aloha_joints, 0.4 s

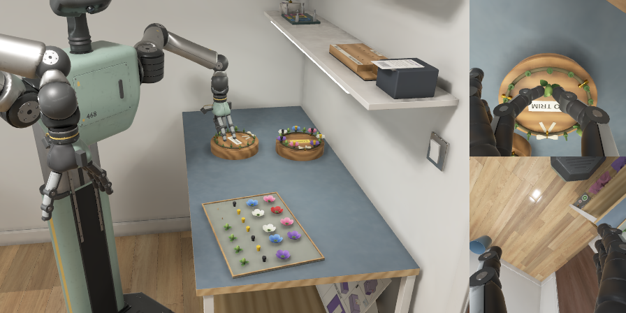R joints -15 135 26 123 -66 38 59, 420 -325 394, 0 0 -100, 0 100 0, 126, tips 0 -75 145, 23 74 147, 0 74 147, -23 74 147. L joints 82 136 -109 101 -65 1 30, 29 674 110, -1 0 -100, -91 42 1, 9, tips 0 15 145, 23 -88 140, 0 -12 147, -23 -92 138. Torso joints 825. Base. Camera 1249 -820 944, -54 71 -45, 80 60 -1
[1.427, 2.367, -1.908, 1.769, -1.127, 0.011, 0.524, 0.07, 0.000, 0.015, 0.145, 0.023, -0.088, 0.140, 0.000, -0.012, 0.147, -0.023, -0.092, 0.138, -0.266, 2.362, 0.458, 2.153, -1.150, 0.655, 1.022, 1.00, 0.000, -0.075, 0.145, 0.023, 0.074, 0.147, 0.000, 0.074, 0.147, -0.023, 0.074, 0.147, 0.825, 0.000, 0.000, 0.000]

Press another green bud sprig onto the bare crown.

[1.396, 2.314, -1.941, 1.448, -1.086, 0.165, 0.330, 0.00, 0.000, 0.011, 0.144, 0.023, -0.088, 0.140, 0.000, -0.005, 0.144, -0.023, -0.094, 0.136, -0.263, 2.363, 0.458, 2.152, -1.152, 0.659, 1.021, 1.00, 0.000, -0.075, 0.145, 0.023, 0.074, 0.147, 0.000, 0.074, 0.147, -0.023, 0.074, 0.147, 0.823, 0.000, 0.000, 0.000]
